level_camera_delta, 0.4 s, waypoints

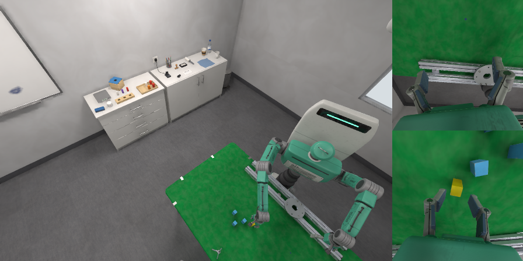R 509 1554 289, 1 100 0, -25 0 97, 49. L 877 1364 132, 0 100 0, -83 0 56, 116. Base. Camera 1582, 2 79 62, 100 -3 0

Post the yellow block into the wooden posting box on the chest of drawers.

R503536495500501501500 L500500500 B500500500
